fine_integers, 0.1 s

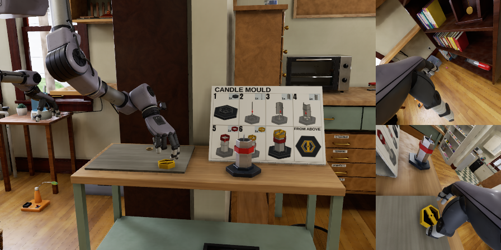R 180 -520 57, 0 0 -100, -33 -95 0, 70, tips 15 4 124, 24 89 126, 5 89 126, -11 40 66, -27 38 59. L 299 223 95, 0 0 -100, -100 0 0, 96, tips 15 12 123, 26 -105 124, 5 -106 125, -16 -106 122, -40 -102 103. Base. Camera -806 -1152 443, 85 47 -24, 48 -88 -2
17952,-51973,5717,-30957,5188,-6,7026,1495,389,12431,2434,8915,12585,500,8915,12555,-1131,4012,6590,-2708,3776,5933,29930,22305,9472,22207,-22208,10,9600,1501,1197,12309,2592,-10542,12444,500,-10618,12530,-1612,-10634,12168,-3972,-10202,10319,0,0,0

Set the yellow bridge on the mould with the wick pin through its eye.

17875,-51878,4269,-30979,5268,20,7201,1493,357,12435,2447,8993,12577,500,8929,12557,-1156,4032,6510,-2713,3774,5881,29931,22315,9472,22209,-22207,14,9600,1500,1194,12310,2592,-10540,12445,500,-10616,12531,-1612,-10634,12168,-3972,-10201,10319,-15,-4,-1
